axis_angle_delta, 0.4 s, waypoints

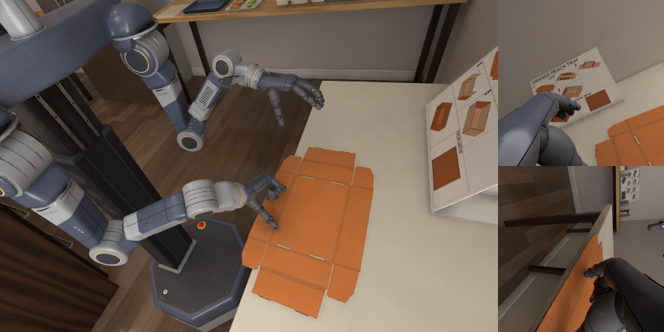R 484 28 11, 67 7 -74, -10 100 0, 73, tips 15 -13 123, 16 106 124, 6 44 74, -10 40 67, -21 39 60. L 494 226 163, 50 -18 -85, -87 -11 -49, 96, tips 15 12 123, 21 -106 124, 4 -106 125, -13 -107 122, -28 -104 102. Base. Camera 661 -337 600, -38 59 -72, 91 36 -19

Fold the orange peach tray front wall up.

right position: 0.7 -0.2 1.5; rotation: -0.14 0.99 0.02 1.2; gripper: 7.1; thumb: 0.6 0.2 0.1; index: 0.3 -0.1 0.0; middle: 0.0 0.0 0.0; ring: 0.0 0.0 0.0; little: 0.0 0.0 0.0
left position: -0.6 -0.3 -0.2; rotation: -0.53 -0.28 -0.80 3.7; thumb: 0.0 -0.3 0.1; index: 0.0 0.3 0.1; middle: 0.0 0.4 0.0; ring: 0.0 0.4 0.0; little: 0.0 0.2 0.1
base: 0.0 0.0 0.0
